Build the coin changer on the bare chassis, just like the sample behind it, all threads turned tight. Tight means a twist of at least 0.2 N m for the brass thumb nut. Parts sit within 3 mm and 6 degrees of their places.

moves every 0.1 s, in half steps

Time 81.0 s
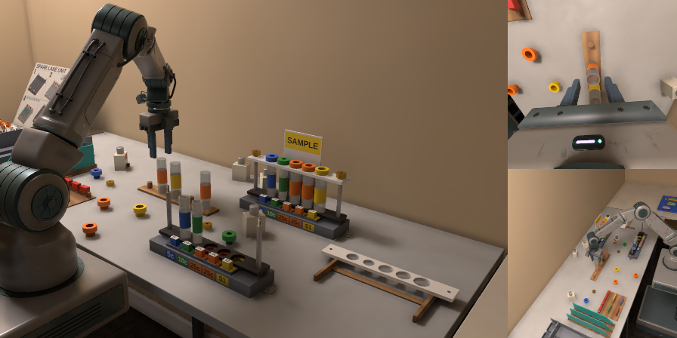C519 R433611600500600500562500578046e430517520

R500542500
R499530498
R500516500
R502506499
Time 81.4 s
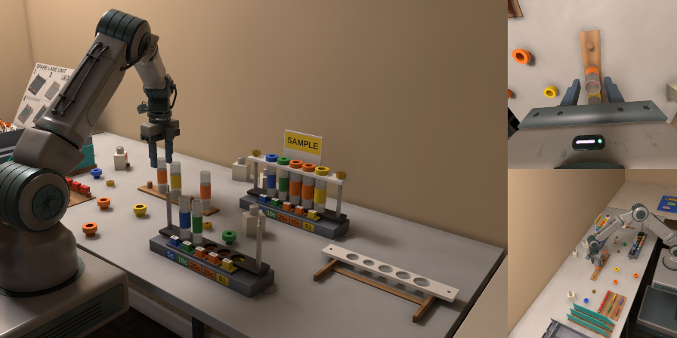C519 R433618601500600500562500578046e431520522

hold
hold
R500500500500502500478
hold
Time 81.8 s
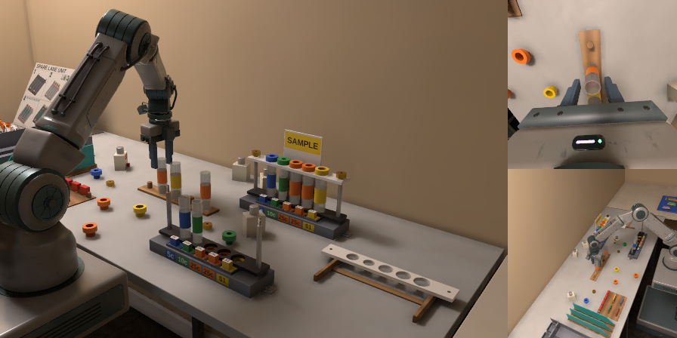C519 R433618600500600500563500578032e431520522

R500500500500500500500
hold
hold
R500500500500500500495
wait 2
R500478500
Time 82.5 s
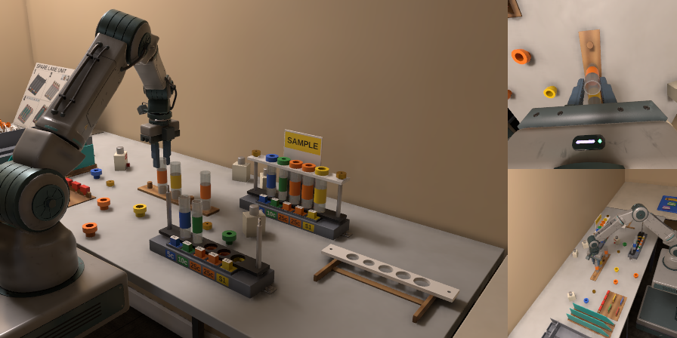C519 R433618600500600500563500578029e431520522

R500452500
R500416500
R500388500
R502374499
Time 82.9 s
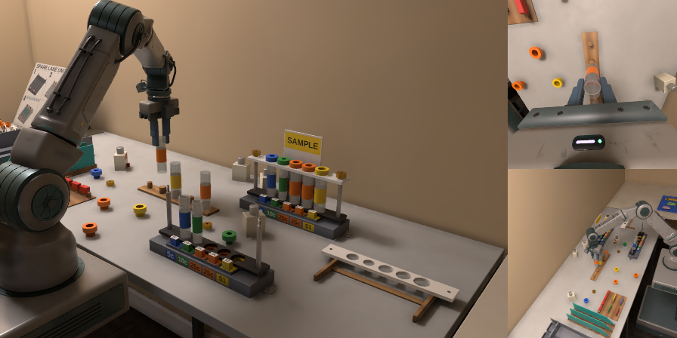C519 R433598601500600500563500578029e429514517

R502376493
R515394468
R529418437
R541454407
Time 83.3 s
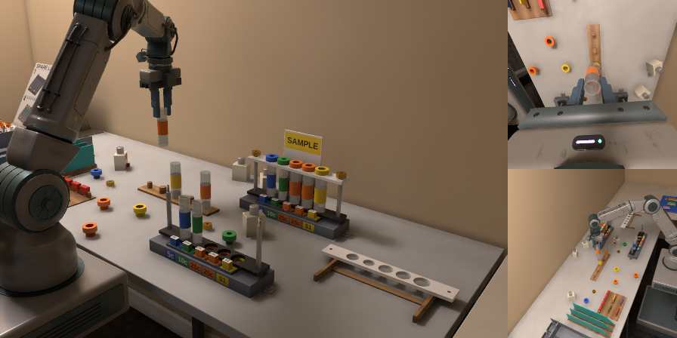C519 R436579594500600500563500578029e426506507

R546486390
R550500385
R551500384
R551500384
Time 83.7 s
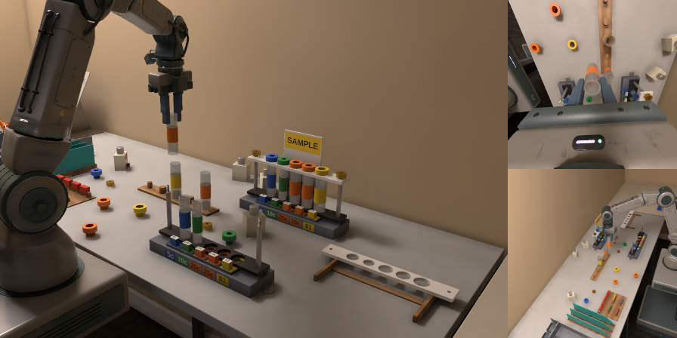C519 R448577566499600501563500578029e422496488

R551500384
R551500384
R551500384
R550500385
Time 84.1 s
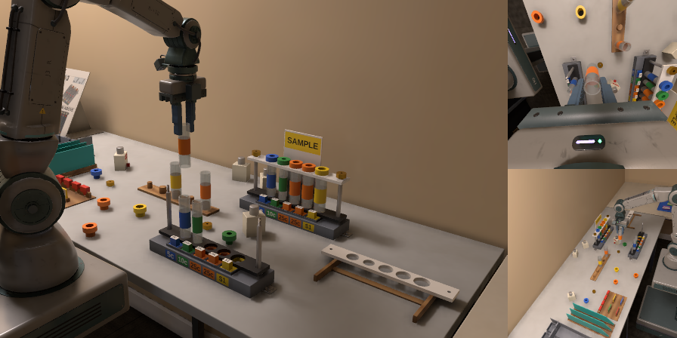C519 R460577541499600501563500578029e413491474

R550500385
R551500384497500500500
R551500384
R550504385
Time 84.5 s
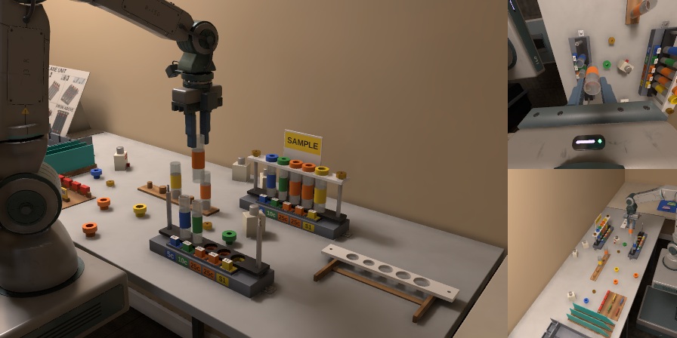C519 R471577516499600500563500578029e406490466

R549514391
R537550418
R523592449
R510616477
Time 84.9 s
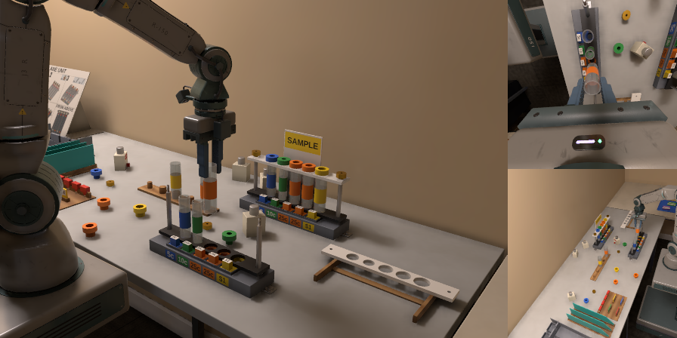C519 R478591500499600500563501578029e408490465

R502616493
R498588501
R498552501
R498522501
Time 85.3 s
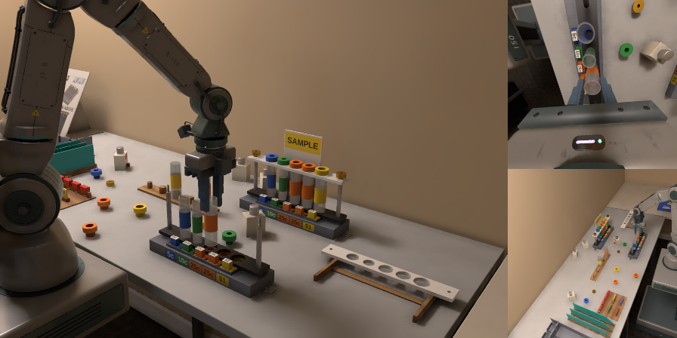C519 R478607500499600499563501578029e419492468

hold
hold
hold
R500500500
R498504501
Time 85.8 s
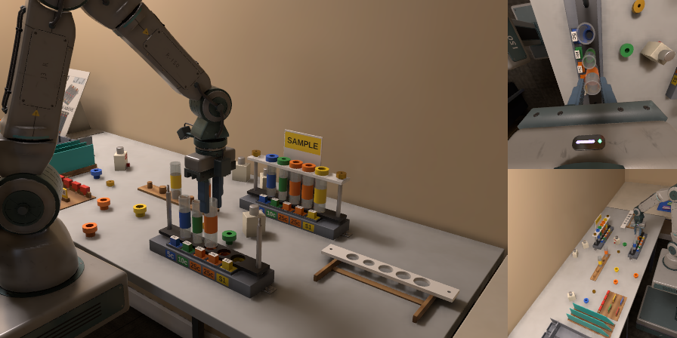C519 R478608500499600499563501578029e420492468

R497506500
R499506498
R500506500
R500506500
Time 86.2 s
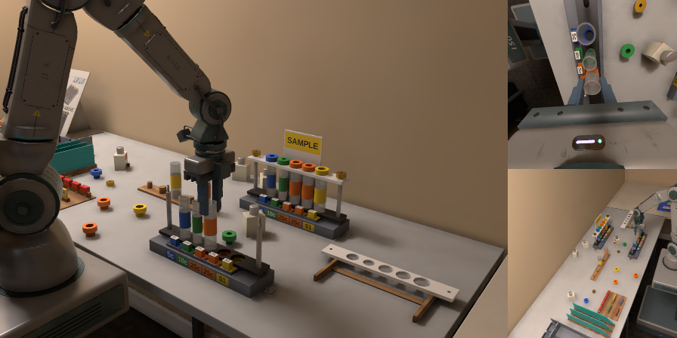C519 R477609500499600499563501578029e420492469

R500506500
R500506500
R500506500
R500506500
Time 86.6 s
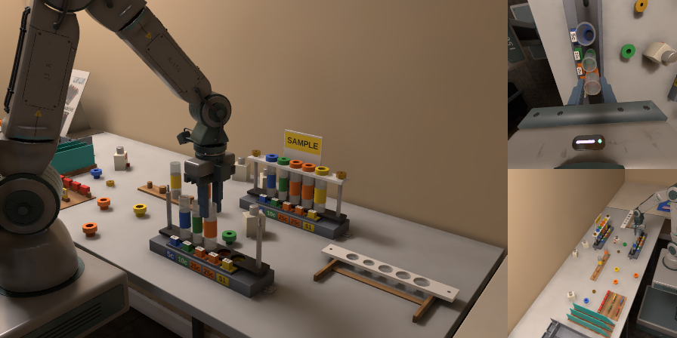C519 R477611500499600499563501578029e421492469

R500506500
hold
hold
hold
R499500498500500500513
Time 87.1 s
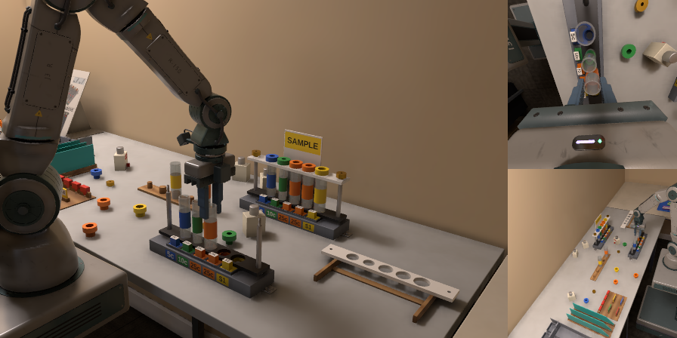C519 R477611500499600499563501578029e422493469

hold
R500500500
hold
hold
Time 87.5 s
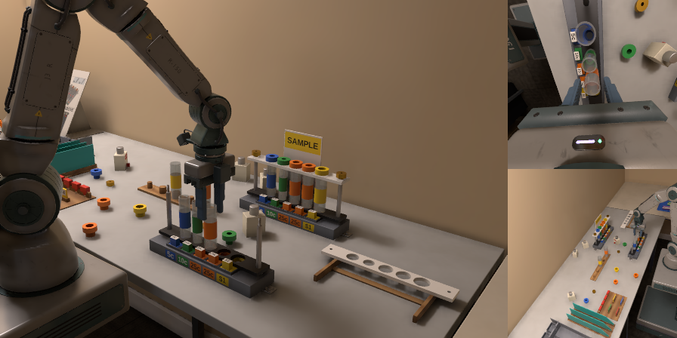C519 R477611500499600499563501578042e422493469

hold
R500496500
R500472500
R499446508
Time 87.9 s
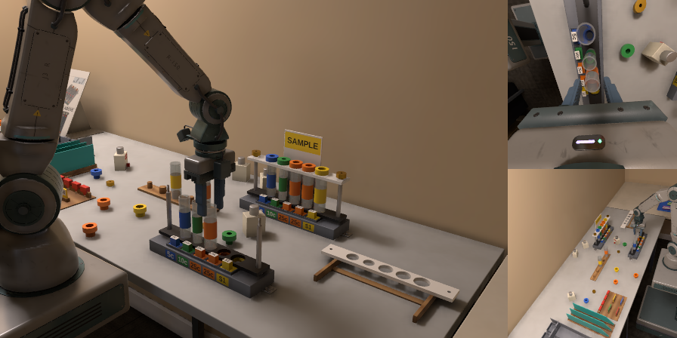C519 R477607500499600499563501578042e420492469

R494442548
R489456590500500500503
R487476617
R485488624e537512532
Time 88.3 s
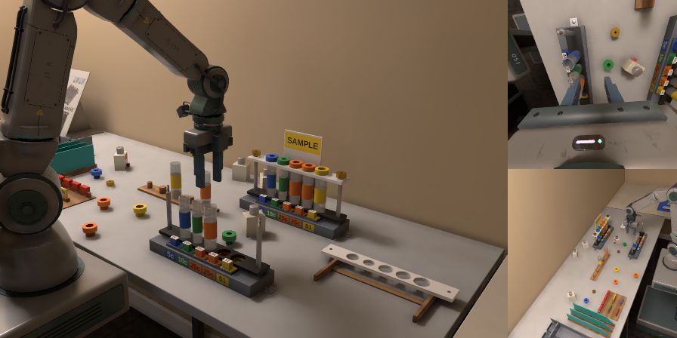C519 R475599520500600499563501578045e418492471

R483494625
R485500626
R483508628
R483518625
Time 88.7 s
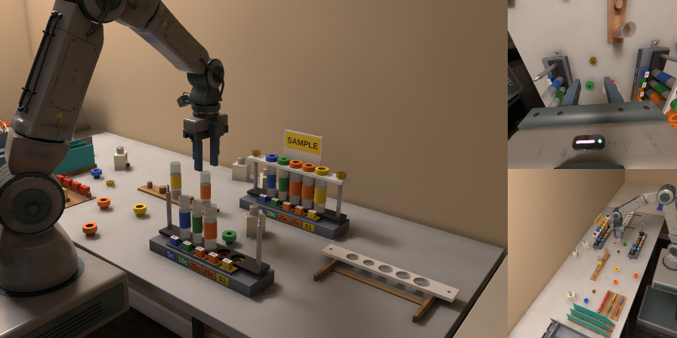C519 R471600547500600499563501578045e429497482

R484524622
R484528616503500500500
R489530593
R492530562
